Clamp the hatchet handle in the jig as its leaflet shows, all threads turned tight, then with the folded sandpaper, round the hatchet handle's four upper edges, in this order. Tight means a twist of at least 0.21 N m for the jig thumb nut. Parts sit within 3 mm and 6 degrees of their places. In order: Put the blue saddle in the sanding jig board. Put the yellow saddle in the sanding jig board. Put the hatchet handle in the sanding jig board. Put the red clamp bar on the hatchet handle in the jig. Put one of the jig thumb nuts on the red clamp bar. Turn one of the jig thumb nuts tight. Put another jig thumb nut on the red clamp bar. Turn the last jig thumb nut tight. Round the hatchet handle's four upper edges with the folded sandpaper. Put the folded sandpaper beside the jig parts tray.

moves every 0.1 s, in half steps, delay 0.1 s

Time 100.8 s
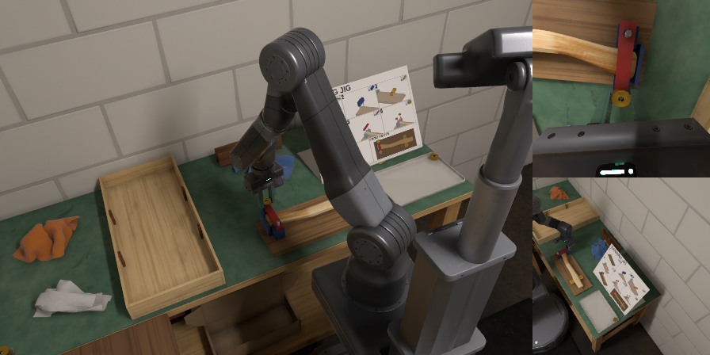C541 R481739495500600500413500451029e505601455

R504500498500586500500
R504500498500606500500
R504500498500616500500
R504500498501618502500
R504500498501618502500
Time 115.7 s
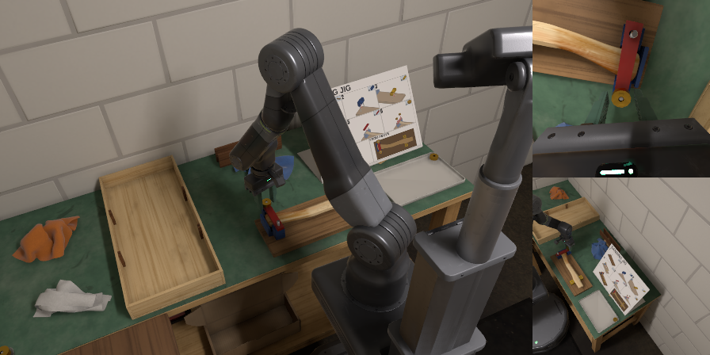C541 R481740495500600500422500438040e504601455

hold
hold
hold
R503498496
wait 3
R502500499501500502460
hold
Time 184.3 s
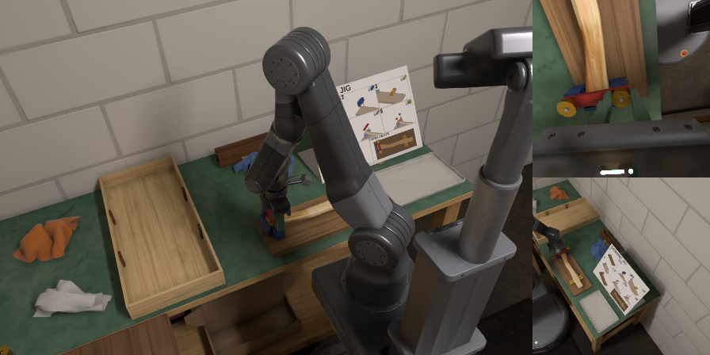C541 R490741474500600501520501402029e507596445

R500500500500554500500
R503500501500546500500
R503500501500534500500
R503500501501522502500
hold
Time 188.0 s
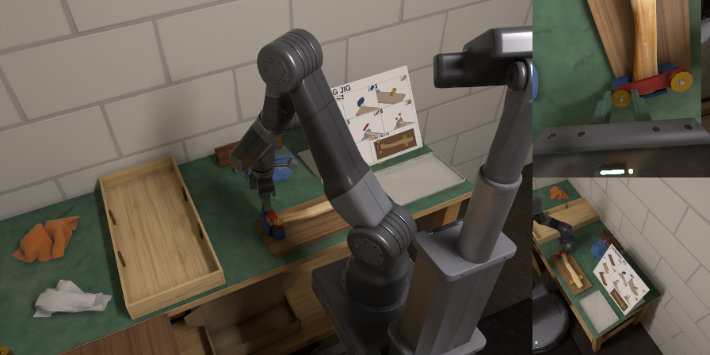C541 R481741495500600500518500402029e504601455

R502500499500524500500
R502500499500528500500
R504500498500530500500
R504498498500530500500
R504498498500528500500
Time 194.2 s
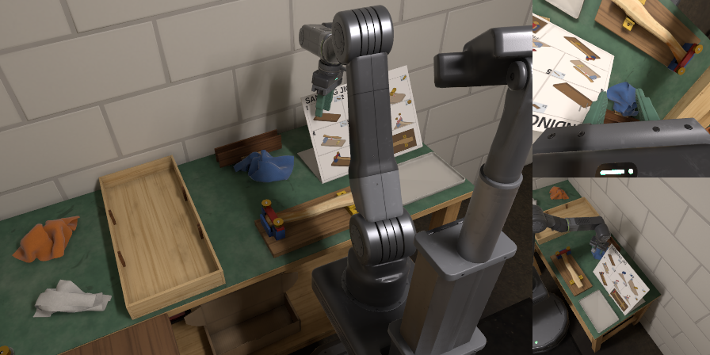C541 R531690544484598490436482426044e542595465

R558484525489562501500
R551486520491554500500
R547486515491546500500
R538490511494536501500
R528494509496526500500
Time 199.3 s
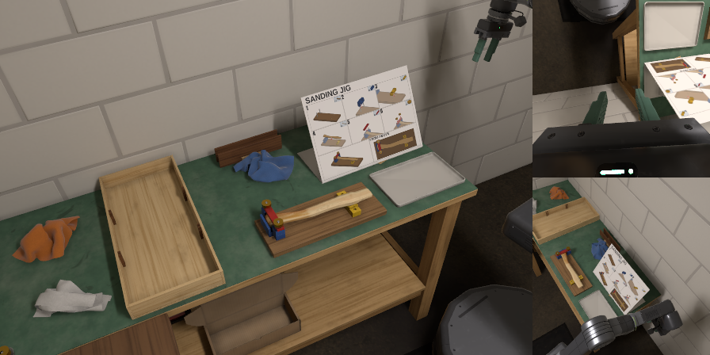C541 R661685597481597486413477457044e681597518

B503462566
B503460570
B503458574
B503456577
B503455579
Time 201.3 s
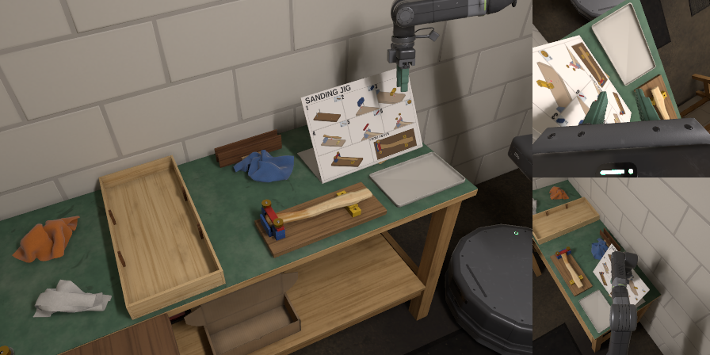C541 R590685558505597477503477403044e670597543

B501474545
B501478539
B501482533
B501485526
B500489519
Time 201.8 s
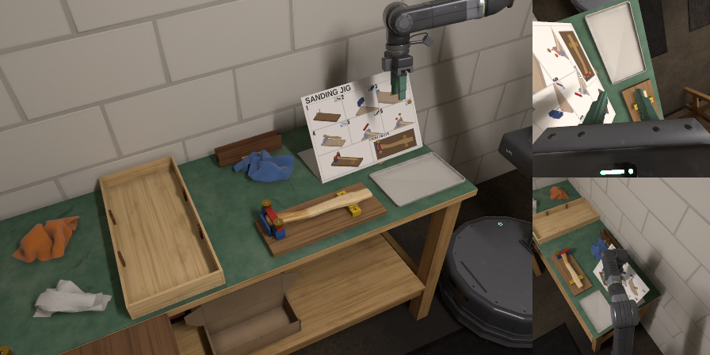C541 R585685548508597478516477404044e667597545

B500493513
B500496506
B500494501
B500484499
B500471500
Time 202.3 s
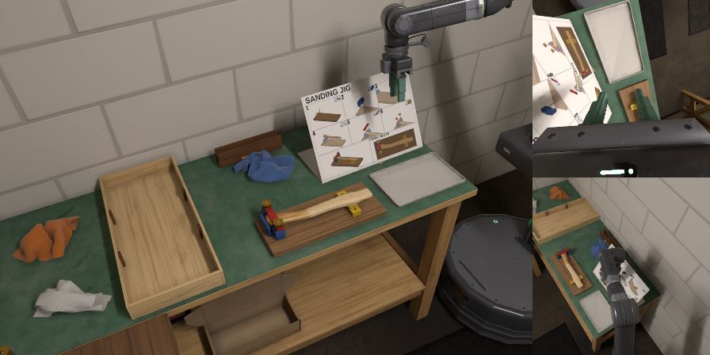C541 R584685549509597478519477405044e665597548

B500459500
B500449500
B500442500
B500439500
B500438500
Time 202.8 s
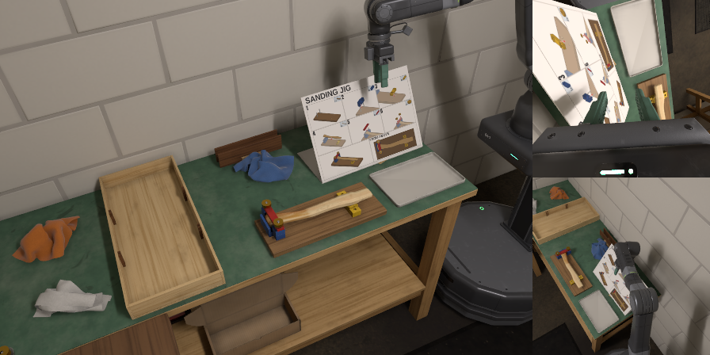C541 R574685575509597478519477405044e655597574

B500440500
B500446500
B500454500
B500464500
B500475500
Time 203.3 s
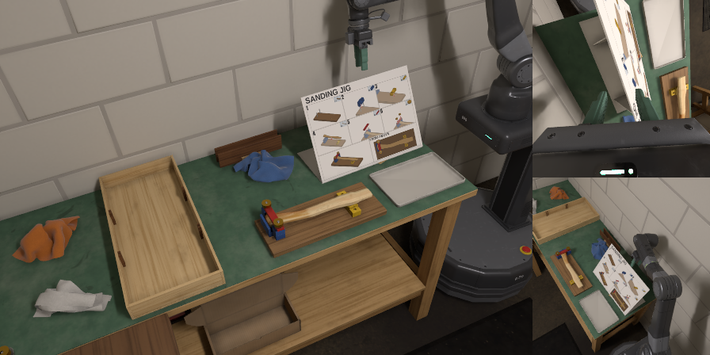C541 R564685602509597478519476405044e646597600

B500488500
hold
hold
hold
hold
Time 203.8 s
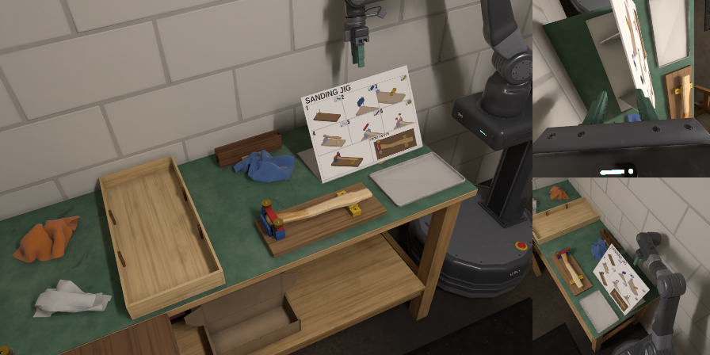C541 R563685604509597478519477405044e645597603

hold
hold
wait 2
R496500502502498504500
R486500509507492510500
R474500515512484516500
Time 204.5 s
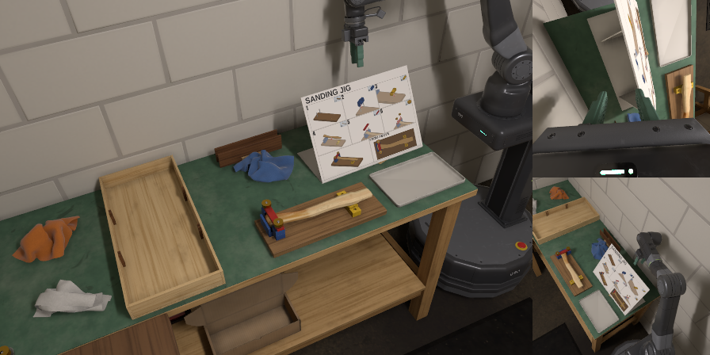C541 R562685605506598480522479405044e645597603

R458500520516476524500
R444496527522468532500
R430488529529460537500
R418478528535452541500
R406466525543444544500
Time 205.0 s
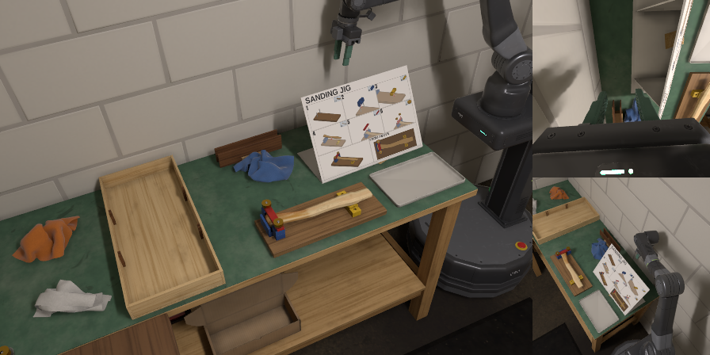C541 R544684612480598500554511417044e644598601

R398450517549436548500
R391432503556426549500
R389416484565420549500
R392404458570416551500
R401394432576414548500
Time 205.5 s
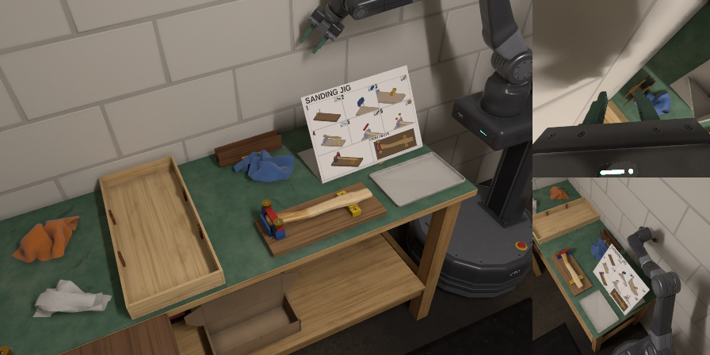C541 R515665610433572517572569489044e643598597

R413388406580414548500
R432390380583412549500
R452398357583414549500
R477408343583418549500
R499426334579420546500
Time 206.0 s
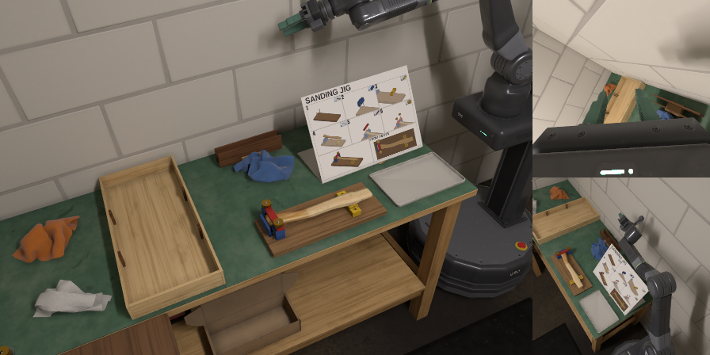C541 R498638577405530489509558581044e642599592

R520442336573424547500
R535456344566430546500
R547470356560436542500
R555486372551442538500
R555496392542450533500
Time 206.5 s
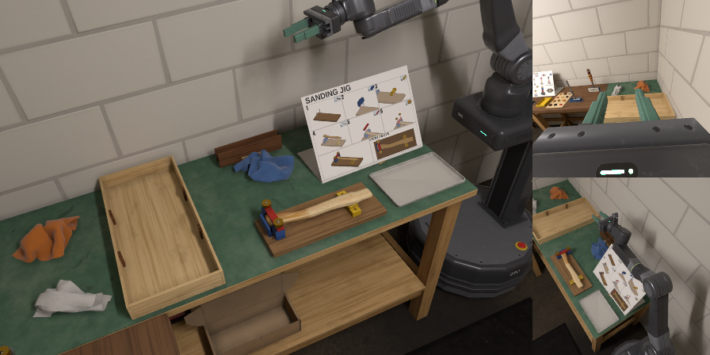C541 R507628537418514445443494582044e642600588

R550502414533458528500
R543504437525468521500
R533504458518478514500
R520500477509486509500
R509500491
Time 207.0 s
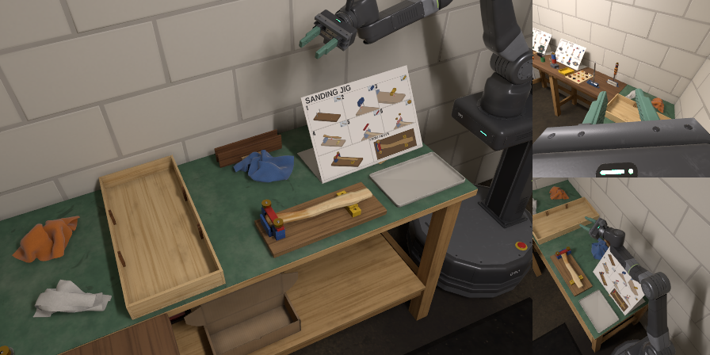C541 R517629521432514428428467561044e642600587

hold
hold
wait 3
R504496500
hold
hold
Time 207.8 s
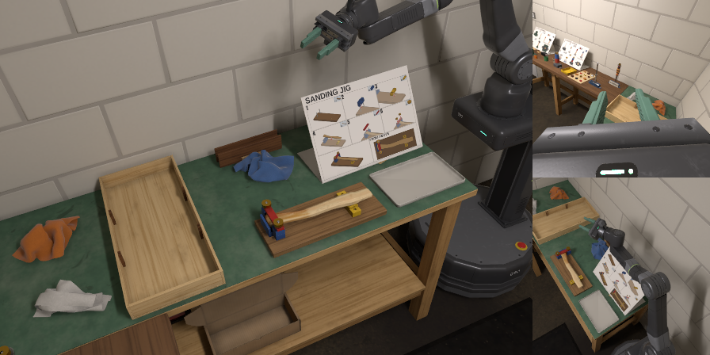C541 R517628521433514427428467561044e642600587

hold
R508508507507494501482
R514518516515488504500
R521526526523482507500
R528534531530474508500
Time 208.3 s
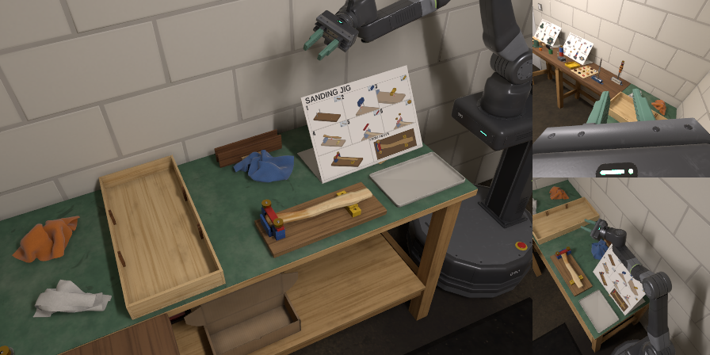C541 R519632524438520424424459551026e641600590

R533548542538470506500
R539564555544466504500
R547576566546466498500
R550582578547466491500
R552582586544470486500
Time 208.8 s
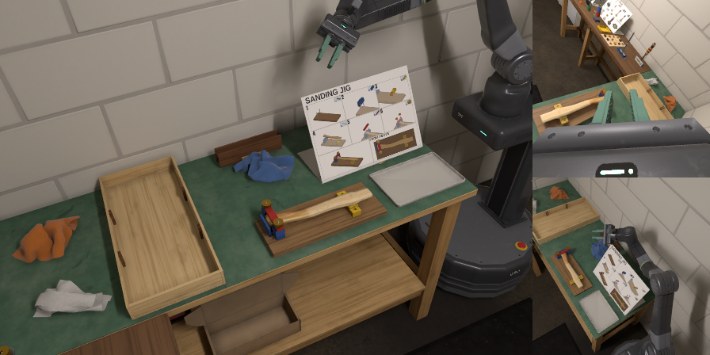C541 R530650539462550422416446507026e640600599

R553580594541476483500
R555576598538478482500
R555570598537480480500
R552560591534484479500
R548548583530488479500
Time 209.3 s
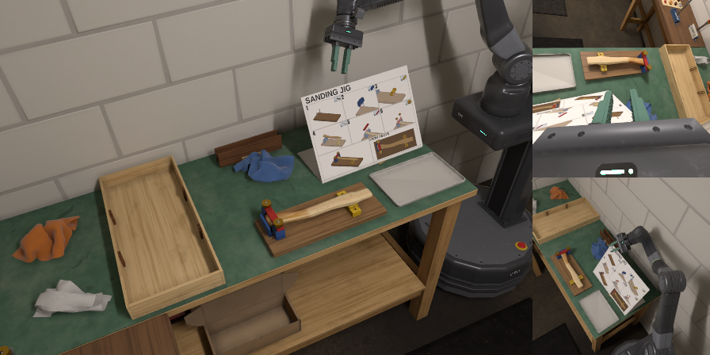C541 R544670565486579440410464474026e640600607

R544538574525490482500
R541532569521492483500
R541528567520494482500
R540526565520494482500
R539528563519494484500
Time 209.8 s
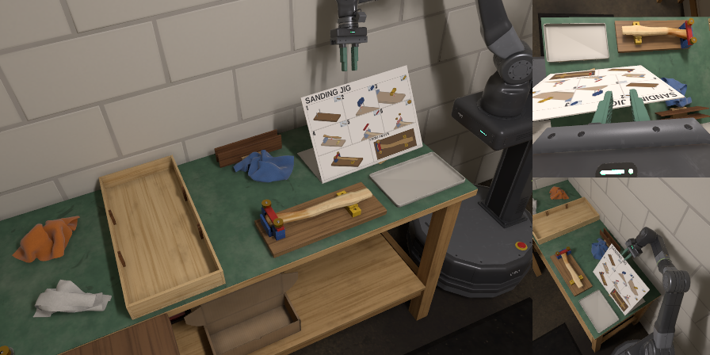C541 R554679585504590456408486463026e640600612

R536534563517496485500
R528544555514496487500
R521554543511496490500
R509564524508498494500
R504568509
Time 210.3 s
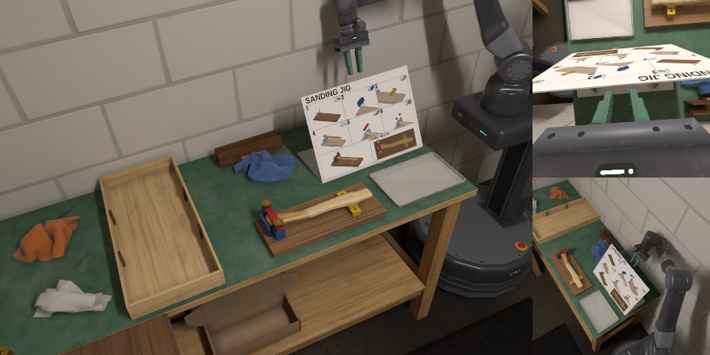C541 R560693598515593467409500459026e637603616

R504572500
R505572496
R506572493498500501500
R506572493496500500500
R506572493492500497500
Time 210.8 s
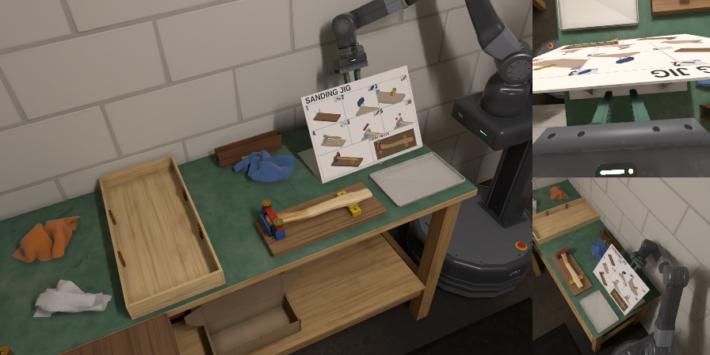C541 R561713597516593466409500459026e629609617

R507570488489498496500
R514568478486496493500
R523562469481494492500
R527558463477490489500
R529554462474488488500
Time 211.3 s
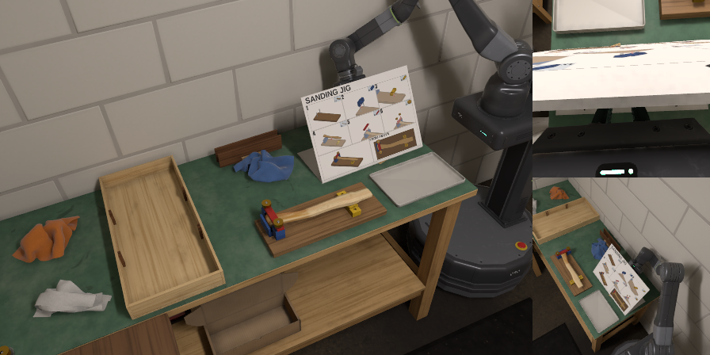C541 R565732591525585453411501454026e618619620

R529550462473486486500
R529546462476484487500
R528546460481484489500
R527546459484484490500
R523536465489488492500
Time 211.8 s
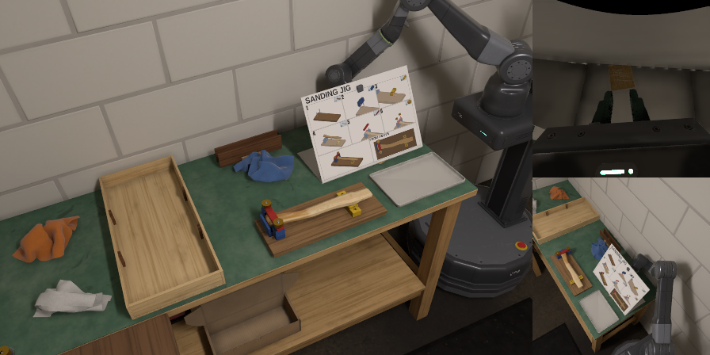C541 R572745580542570442419500441026e607634619

R517524474493492494500
R509512487
R505504496
hold
hold
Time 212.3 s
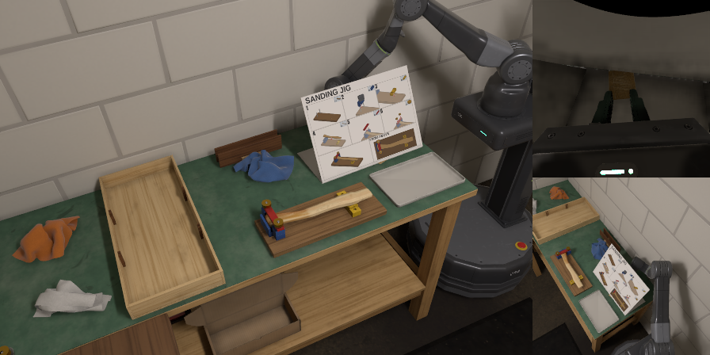C541 R574749577546567442421501438026e604638617

hold
hold
hold
R501498497
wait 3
R511512490
R517524481
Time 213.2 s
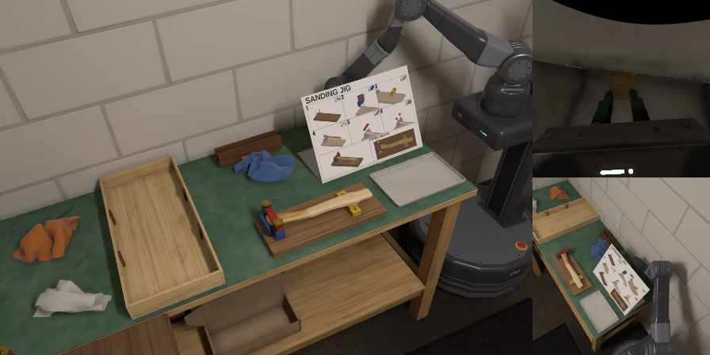C541 R575750576546567442421500438026e604638617

R519532475
R518532478
R513526485
R507518492
hold
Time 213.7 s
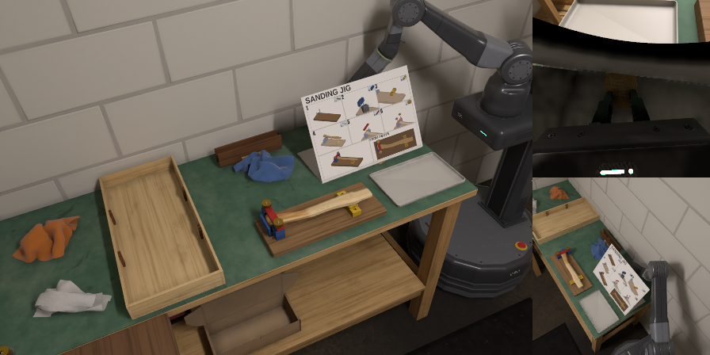C541 R578757572546567441421500439026e602642614

R504508498
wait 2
R504508498501500502490
R504508498501500502490
R504508498501500502490
R504508498501500502492
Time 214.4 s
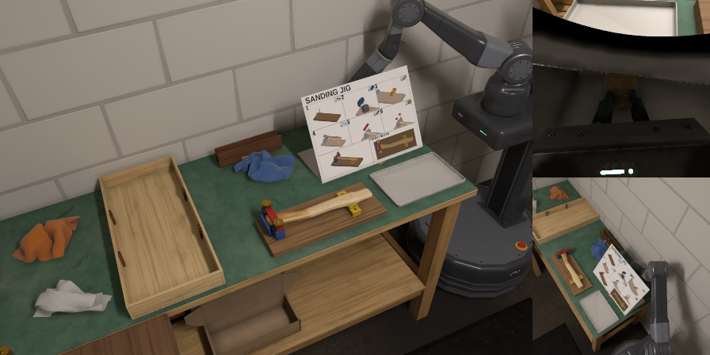C541 R578757572546566441421500438017e601642614

R504508498503500501492
R504508498503500501492
hold
hold
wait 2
R504510498501500502495
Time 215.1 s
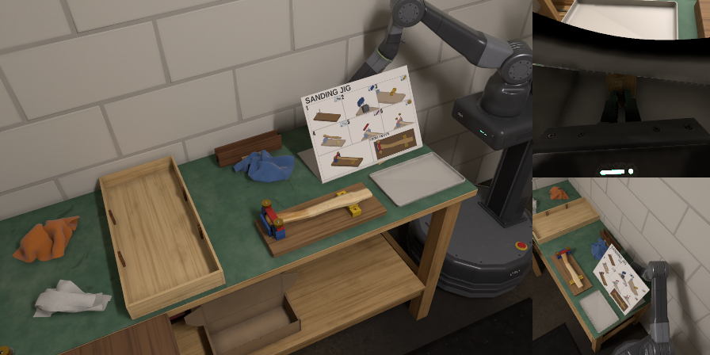C541 R578757572546567441421500438009e601642614

hold
hold
hold
hold
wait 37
R493500514
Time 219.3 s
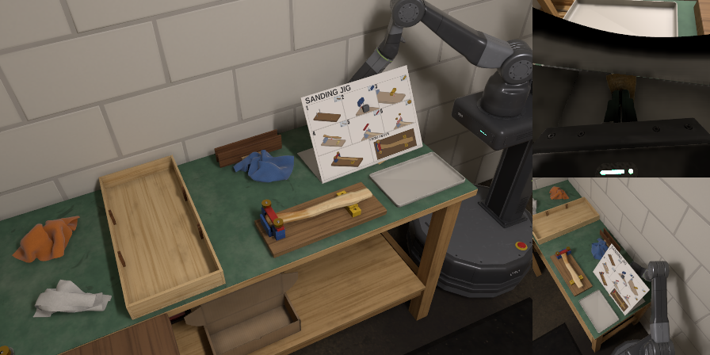C541 R578757572546566441421500438003e601642614

R486488531
R479462539505504502500
R473438537509508505500
R470428541513512509500
R471430542519518513500
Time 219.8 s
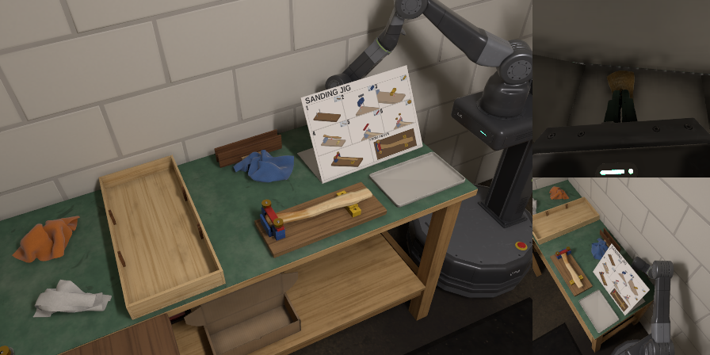C541 R571746581540572443418500443003e607634619

R470432545526520517500
R470432543530520517500
R469428541530516517500
R473426541528512513500
R479424534522516509500
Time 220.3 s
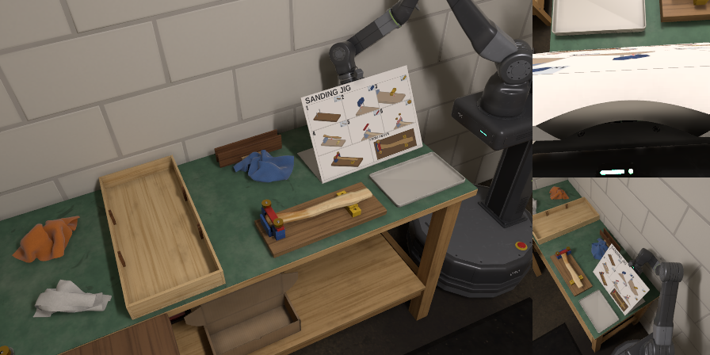C541 R563727593520589459410500457003e622615619

R485422525517520508500
R491428518513528505500
R493438512508534503500
R492458506503540501500
R493474503500546500500
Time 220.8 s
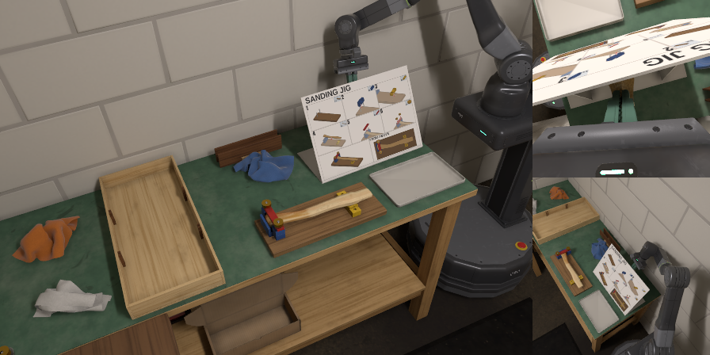C541 R559709598506593465401500485003e633605618

R493484503498548501500
R494484505496546502500
R494482507498546501500
R492480506498548501500
R492482506497548504500
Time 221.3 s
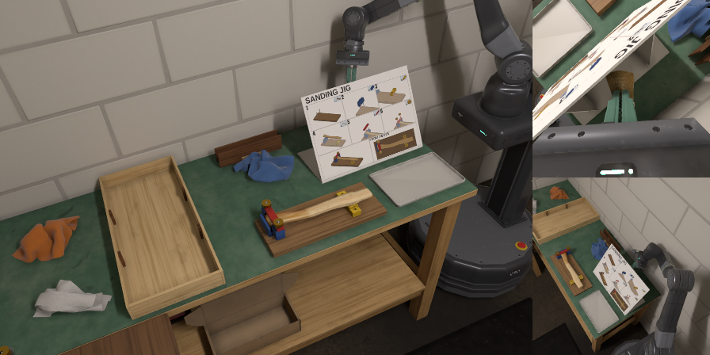C541 R557705600489593464404500530003e640601617

R493480508497546504500
R493478508497546504500
R490474507495546504500
R490474507494546505500
R490476507496546506500
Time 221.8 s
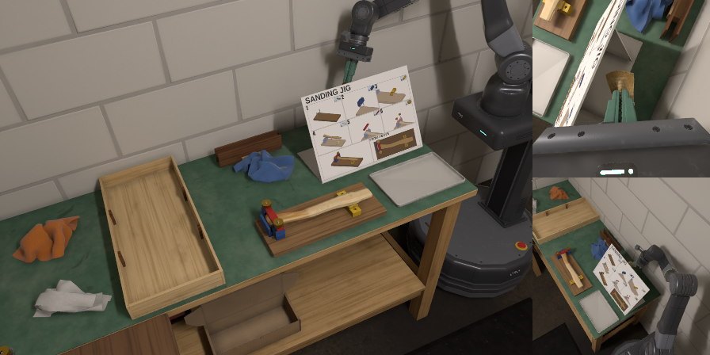C541 R553699602471590469427499568003e648596616

R491478504496546506500
R489472501494544507500
R484448494493534508500
R478422482494520512500
R475408461493512514500
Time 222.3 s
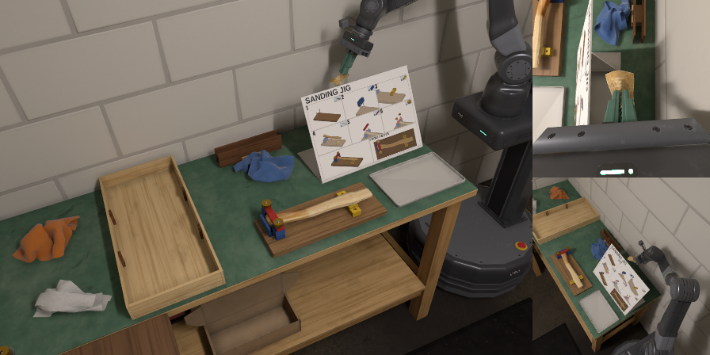C541 R549687602455586477454499589003e655592612

R475408437492506517500
R482438407492496515500
R492474384493484512500
R494496375494478510500
R493504373494478510500
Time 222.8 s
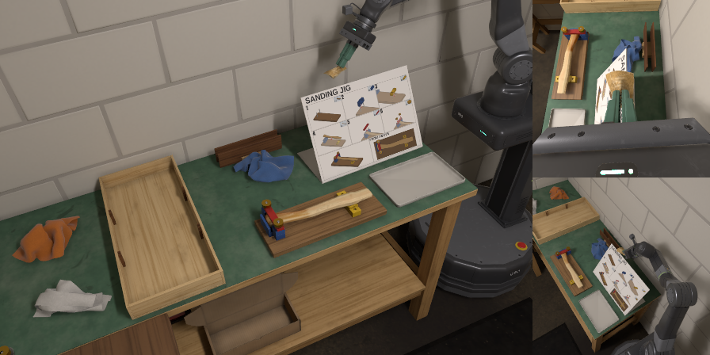C541 R544674576447579468448500585003e658591605

R488516375490482507500
R480526379486490504500
R469538384481502498500
R461546390476512491500
R456554397474516488500
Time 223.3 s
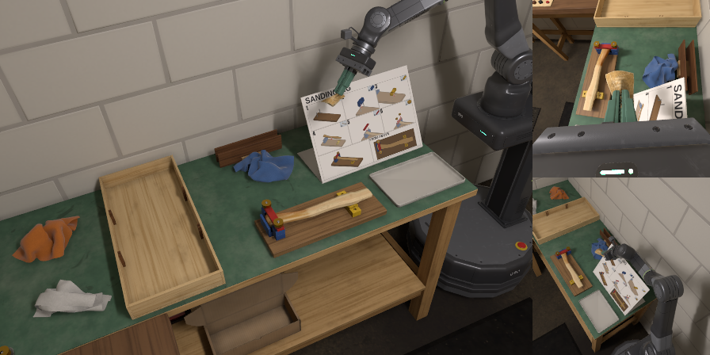C541 R537682543448573456445511583003e645597595

R454560402474516488500
R451562406473516489500
R450562409473518489500
R448562409474518488500
R448564409475518490500
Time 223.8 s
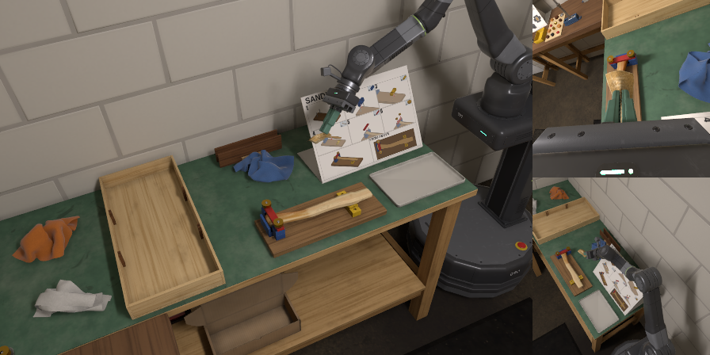C541 R523698517449568447462537584003e625614581

R447570412473518489500
R448576418473520489500
R450586433473520489500
R454592444473518489500
R460590462475516490500
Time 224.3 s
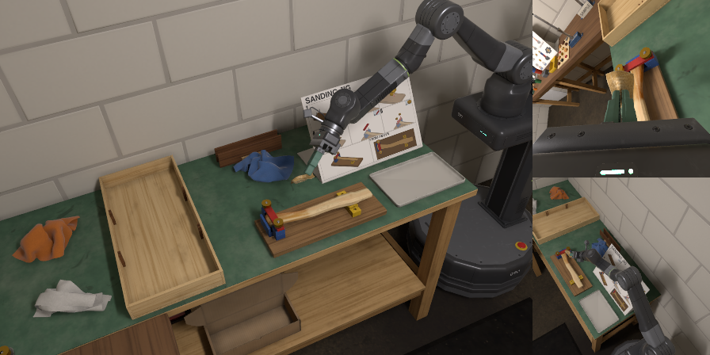C541 R510720496447560440482561577003e611638567

R467582478478514491500
R480562490484512494500
R488544497489508496500
R494520501
hold
